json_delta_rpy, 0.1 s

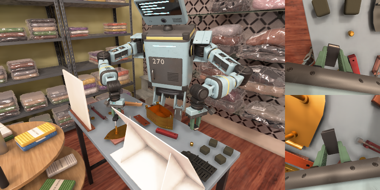R 525 -173 59, 1 0 -100, 25 -97 0, 29. L 467 309 77, 0 0 -100, 77 -64 0, 29. Base. Camera 1265 395 609, -82 -41 -40, -44 90 -3

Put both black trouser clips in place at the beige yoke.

{"right": {"position": {"x": -10.5, "y": 4.6, "z": 4.5}, "rotation": {"roll": 0.0, "pitch": -0.1, "yaw": 4.2}, "grip": 0.00}, "left": {"position": {"x": 0.0, "y": 0.0, "z": 6.6}, "rotation": {"roll": 0.0, "pitch": 0.0, "yaw": 4.0}, "grip": 0.00}}
